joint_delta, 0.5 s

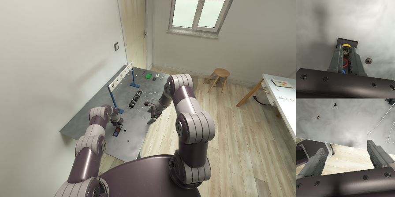R joints 7 29 40 92 66 27 37, 459 -142 1027, 17 40 -90, 96 -27 6, 94. L joints -8 95 -11 64 0 32 159, 548 120 840, 0 0 -100, -48 -87 0, 17. Torso joints 886. Camera 20 -20 1760, 64 -16 -75, -25 -97 0

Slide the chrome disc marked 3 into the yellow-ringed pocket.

R500501499500499500501500 L500502500497500502500515
